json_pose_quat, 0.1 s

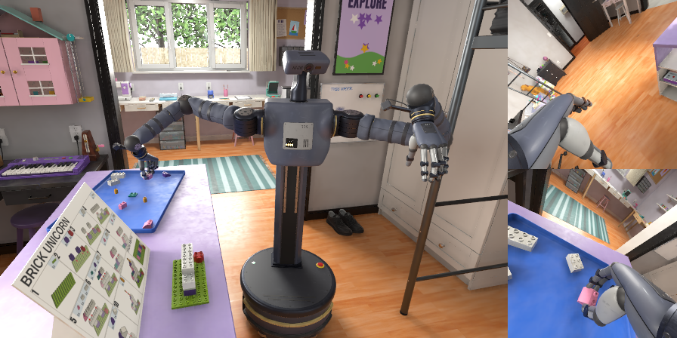R 14 -718 47, 0 0 -100, -99 15 0, 26, tips 15 25 124, 23 66 125, 7 65 125, -10 40 60, -21 40 54. L 526 308 303, 0 0 -100, -100 0 0, 96, tips 15 12 123, 21 -106 124, 4 -106 125, -13 -107 122, -28 -104 102. Base. Camera 1350 -124 614, -93 -5 -36, -5 100 0
{"right": {"position": [0.014, -0.718, 0.047], "rotation": [0.001, -0.652, 0.758, 0.000], "gripper": 0.026, "thumb": [0.015, 0.025, 0.124], "index": [0.023, 0.066, 0.125], "middle": [0.007, 0.065, 0.125], "ring": [-0.010, 0.040, 0.060], "little": [-0.021, 0.040, 0.054]}, "left": {"position": [0.526, 0.308, 0.303], "rotation": [0.000, 0.707, -0.707, 0.000], "gripper": 0.096, "thumb": [0.015, 0.012, 0.123], "index": [0.021, -0.106, 0.124], "middle": [0.004, -0.106, 0.125], "ring": [-0.013, -0.107, 0.122], "little": [-0.028, -0.104, 0.102]}, "base": [0.000, 0.000, 0.000]}

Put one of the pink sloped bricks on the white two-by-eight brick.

{"right": {"position": [0.014, -0.718, 0.058], "gripper": 0.011, "thumb": [0.017, 0.050, 0.116], "index": [0.022, 0.053, 0.121], "middle": [0.006, 0.053, 0.120], "ring": [-0.010, 0.041, 0.057], "little": [-0.021, 0.041, 0.052]}}
